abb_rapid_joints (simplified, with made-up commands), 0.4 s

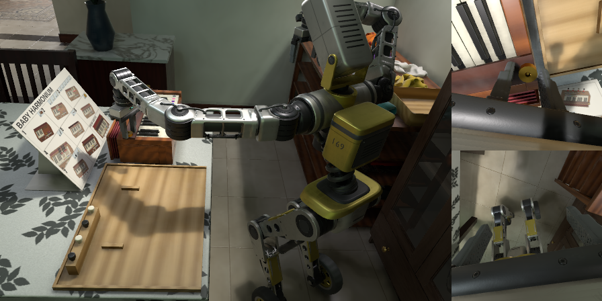R joints 141 39 -110 102 -50 97 -122, 370 -162 334, 0 0 -100, 0 -100 0, 110. L joints 90 67 -82 57 -94 97 -159, 463 559 137, 0 0 -100, -52 85 0, 35. Torso joints 329. Base. Camera -540 835 824, 65 -46 -60, -54 -84 6
T_ROB_R: MoveAbsJ [141.3,39.3,-110.3,102.3,-49.6,96.5,-121.8], v10, fine, tool0;
T_ROB_R: g_MoveTo 110.0;
T_ROB_L: MoveAbsJ [89.9,66.9,-82.1,56.9,-94.5,96.6,-158.8], v10, fine, tool0;
T_ROB_L: g_MoveTo 35.1;
Set_torso [328.7];
Set_base [0.0,0.0,0.0];

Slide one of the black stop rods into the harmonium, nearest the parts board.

T_ROB_R: MoveAbsJ [141.4,39.4,-110.3,102.3,-49.6,96.5,-121.8], v10, fine, tool0;
T_ROB_L: MoveAbsJ [92.0,66.6,-81.7,56.3,-95.2,98.8,-158.8], v50, fine, tool0;
T_ROB_L: g_MoveTo 33.1;
